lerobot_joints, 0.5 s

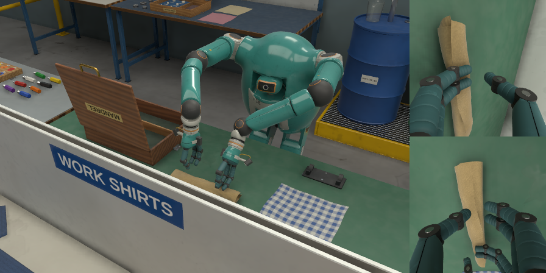R joints 116 27 -108 43 -60 74 36, 651 -80 73, 5 -1 -100, -100 2 -5, 21, tips 0 -19 145, 12 18 146, -12 19 147. L joints 111 39 -106 87 -132 53 97, 671 63 44, 70 -1 -71, 71 -2 70, 19, tips 0 19 145, 12 -17 146, -12 -17 146. Torso joints 442. Base. Camera 1605 608 983, -70 -45 -56, -54 84 -2
{"right_j1.pos": 116.1, "right_j2.pos": 27.1, "right_j3.pos": -108.0, "right_j4.pos": 43.1, "right_j5.pos": -60.5, "right_j6.pos": 73.8, "right_j7.pos": 35.9, "right_grip.pos": 16, "right_thumb_x.pos": 0.0, "right_thumb_y.pos": -19.2, "right_thumb_z.pos": 145.4, "right_index_x.pos": 11.5, "right_index_y.pos": 18.2, "right_index_z.pos": 146.3, "right_middle_x.pos": -11.5, "right_middle_y.pos": 18.6, "right_middle_z.pos": 146.8, "left_j1.pos": 111.2, "left_j2.pos": 39.2, "left_j3.pos": -106.4, "left_j4.pos": 87.4, "left_j5.pos": -132.3, "left_j6.pos": 52.9, "left_j7.pos": 96.6, "left_grip.pos": 15, "left_thumb_x.pos": 0.0, "left_thumb_y.pos": 18.9, "left_thumb_z.pos": 145.4, "left_index_x.pos": 11.5, "left_index_y.pos": -17.2, "left_index_z.pos": 146.3, "left_middle_x.pos": -11.5, "left_middle_y.pos": -17.2, "left_middle_z.pos": 146.3, "t1.pos": 441.8, "forward.pos": 0.0, "left.pos": 0.0, "turn_left.pos": 0.0}

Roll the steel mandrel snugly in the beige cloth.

{"right_j1.pos": 115.9, "right_j2.pos": 26.7, "right_j3.pos": -107.9, "right_j4.pos": 41.9, "right_j5.pos": -60.5, "right_j6.pos": 74.0, "right_j7.pos": 35.4, "right_grip.pos": 16, "right_thumb_x.pos": 0.0, "right_thumb_y.pos": -19.8, "right_thumb_z.pos": 146.1, "right_index_x.pos": 11.5, "right_index_y.pos": 18.8, "right_index_z.pos": 146.3, "right_middle_x.pos": -11.5, "right_middle_y.pos": 18.9, "right_middle_z.pos": 146.8, "left_j1.pos": 110.8, "left_j2.pos": 39.0, "left_j3.pos": -106.5, "left_j4.pos": 87.1, "left_j5.pos": -132.7, "left_j6.pos": 52.7, "left_j7.pos": 96.9, "left_grip.pos": 21, "left_thumb_x.pos": 0.0, "left_thumb_y.pos": 19.4, "left_thumb_z.pos": 146.0, "left_index_x.pos": 11.5, "left_index_y.pos": -25.3, "left_index_z.pos": 148.4, "left_middle_x.pos": -11.5, "left_middle_y.pos": -25.2, "left_middle_z.pos": 148.4, "t1.pos": 441.4, "forward.pos": 0.1, "left.pos": -0.1, "turn_left.pos": 0.0}
